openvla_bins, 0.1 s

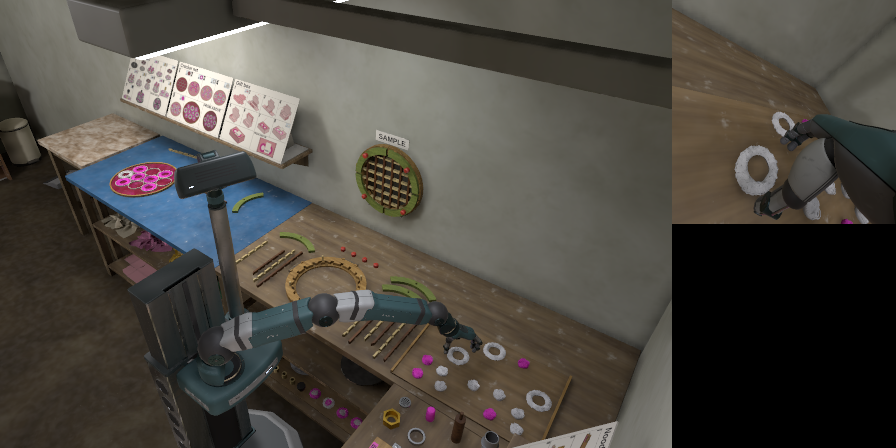R 424 428 1665, 1 81 59, 99 -9 11, 80, tips 15 -1 124, 24 95 125, 7 94 125. Base. Camera 1393, -1 -81 -59

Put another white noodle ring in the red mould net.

128 129 131 128 127 127 213 128 128 128 128 128 128 128 128 128 128 128 128
